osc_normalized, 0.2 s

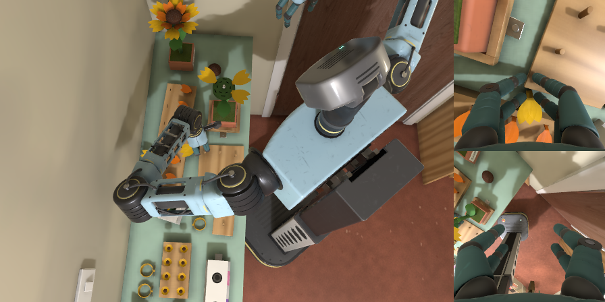R 397 -246 353, 1 0 -100, -1 -100 0, 74, tips 19 -45 131, 19 45 131, -19 45 131, -19 -45 131. L 339 176 24, -12 -6 -99, -93 36 9, 7, tips 19 12 131, 19 -12 131, -19 -13 131, -19 15 131. Base. Camera -40 367 1284, 23 -19 -95, -62 -78 0

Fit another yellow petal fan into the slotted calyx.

[0.000, 0.000, 0.000, 0.000, 0.000, 0.000, -0.34, 0.000, 0.000, 0.000, 0.000, 0.000, 0.000, 0.000, 0.000, 0.000, 0.000, 0.000, 0.000, 0.001, 0.005, 0.001, 0.000, 0.000, 0.000, 0.95, 0.000, -0.010, -0.006, 0.000, 0.015, -0.006, 0.000, 0.017, -0.006, 0.000, -0.007, -0.004, 0.000, 0.000, 0.000]
